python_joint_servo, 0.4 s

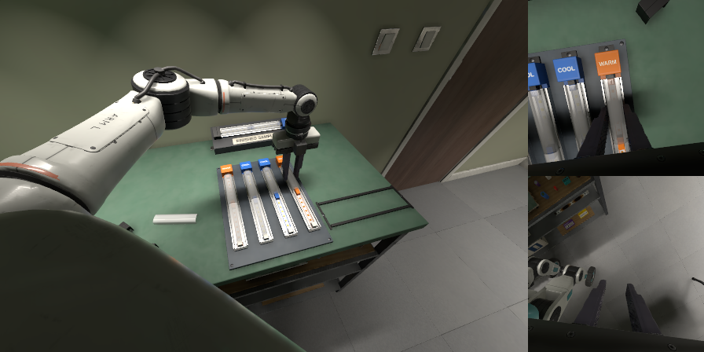R joints 113 102 -96 135 -82 105 30, 259 -400 152, 0 0 -100, 8 -100 0, 38. L joints 91 26 -103 66 96 -79 84, 577 187 37, 0 0 -100, 70 -71 0, 28. Torso joints 387. Base. Head 30 46. Camera 139 40 497, 60 35 -72, 50 -87 0
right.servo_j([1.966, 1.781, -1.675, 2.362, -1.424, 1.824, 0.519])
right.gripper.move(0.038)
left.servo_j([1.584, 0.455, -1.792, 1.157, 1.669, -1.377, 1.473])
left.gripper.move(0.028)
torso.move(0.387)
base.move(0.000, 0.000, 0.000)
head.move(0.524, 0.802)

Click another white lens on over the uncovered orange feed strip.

right.servo_j([1.966, 1.781, -1.676, 2.362, -1.425, 1.823, 0.519])
left.servo_j([1.590, 0.455, -1.796, 1.158, 1.675, -1.379, 1.474])
left.gripper.move(0.000)
